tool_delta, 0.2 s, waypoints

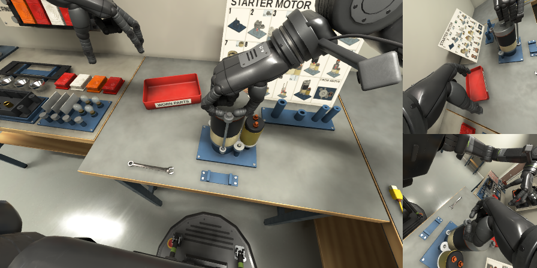R 43 247 201, -11 99 0, -99 -11 -2, 8, tips 16 29 106, 18 61 107, 7 43 70, -10 41 62, -22 40 56. L -203 201 359, 1 100 0, -91 1 -42, 94, tips 15 8 124, 24 -101 125, 6 -102 125, -10 -41 66, -21 -39 59. Base. Camera 1265, -2 84 54, 100 3 0

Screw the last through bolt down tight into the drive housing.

R502503500499510419499t500500500i499501500m500500503r500500502l501500502 L500501500t500500500i500501500m500500500r500500500l500501499 B500500500
